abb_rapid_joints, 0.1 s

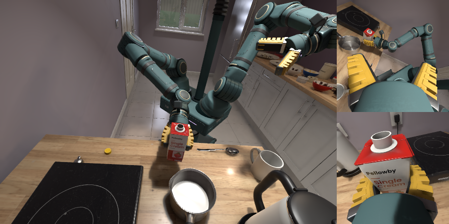R joints -2 62 50 117 23 -56 110, 518 234 144, 73 60 -31, 63 -77 0, 52. L joints 34 -38 -14 121 41 88 103, 239 315 409, 61 -65 -45, -56 -76 33, 87. Torso joints 102. Camera 807 422 511, -63 -52 -58, -69 72 10
T_ROB_R: MoveAbsJ [-2.4,61.7,49.7,116.7,23.5,-55.9,110.2], vmax, fine, tool0;
T_ROB_R: g_MoveTo 52.4;
T_ROB_L: MoveAbsJ [34.3,-38.0,-13.7,121.2,40.6,88.1,103.1], vmax, fine, tool0;
T_ROB_L: g_MoveTo 87.0;
Set_torso [101.8];

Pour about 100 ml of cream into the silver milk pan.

T_ROB_R: MoveAbsJ [-3.0,61.5,49.0,116.1,23.5,-55.9,109.1], vmax, fine, tool0;
T_ROB_R: g_MoveTo 43.1;
